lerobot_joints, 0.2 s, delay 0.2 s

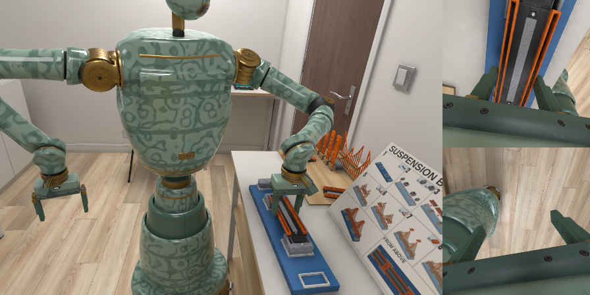R joints -6 101 -58 137 41 -47 85, 152 -398 790, 0 0 -100, 0 -100 0, 110. L joints 66 48 -78 107 99 -103 75, 440 224 845, -1 0 -100, -26 -96 0, 60. Torso joints 327. Base. Camera 965 -249 1376, -81 38 -44, 40 92 5
{"right_j1.pos": -5.7, "right_j2.pos": 100.5, "right_j3.pos": -58.0, "right_j4.pos": 137.3, "right_j5.pos": 41.4, "right_j6.pos": -46.9, "right_j7.pos": 84.9, "right_grip.pos": 100, "left_j1.pos": 66.3, "left_j2.pos": 47.5, "left_j3.pos": -78.4, "left_j4.pos": 106.7, "left_j5.pos": 99.2, "left_j6.pos": -102.7, "left_j7.pos": 74.7, "left_grip.pos": 54, "t1.pos": 326.9, "forward.pos": 0.0, "left.pos": 0.0, "turn_left.pos": 0.0}

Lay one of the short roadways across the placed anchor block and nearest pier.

{"right_j1.pos": -5.7, "right_j2.pos": 100.5, "right_j3.pos": -58.0, "right_j4.pos": 137.3, "right_j5.pos": 41.4, "right_j6.pos": -46.9, "right_j7.pos": 85.0, "right_grip.pos": 100, "left_j1.pos": 67.1, "left_j2.pos": 48.0, "left_j3.pos": -78.4, "left_j4.pos": 107.5, "left_j5.pos": 100.2, "left_j6.pos": -103.4, "left_j7.pos": 75.4, "left_grip.pos": 62, "t1.pos": 326.9, "forward.pos": -0.2, "left.pos": 0.1, "turn_left.pos": 0.0}
